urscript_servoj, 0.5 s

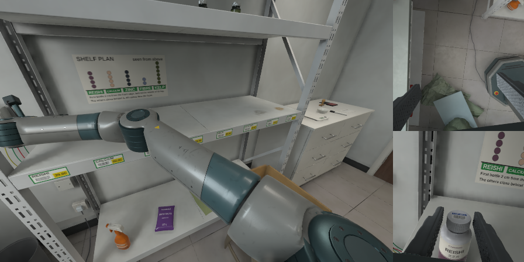R joints 98 -4 -96 54 23 -74 -93, 944 31 867, 94 -26 -21, -26 -96 0, 50. L joints -18 146 19 48 138 -115 -11, 503 552 1104, 0 0 -100, 0 -100 0, 128. Torso joints 603. Base. Head -40 28. Camera 126 -56 1107, 68 -57 -46, -64 -77 0
servoj([1.7138, -0.0781, -1.6804, 0.9461, 0.4026, -1.2862, -1.6193]) # right
rq_move(155) # right
servoj([-0.3210, 2.5445, 0.3328, 0.8441, 2.4044, -2.0115, -0.1905]) # left
rq_move(0) # left
set_torso([0.603])
set_base([0.000, 0.000, 0.0000])
set_head([-0.6997, 0.4803])

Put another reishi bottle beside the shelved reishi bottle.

servoj([1.7605, 0.0345, -1.6257, 1.2746, 0.4484, -1.4967, -1.5592]) # right
servoj([-0.3206, 2.5449, 0.3329, 0.8449, 2.4047, -2.0114, -0.1896]) # left
set_base([0.000, 0.000, 0.0002])
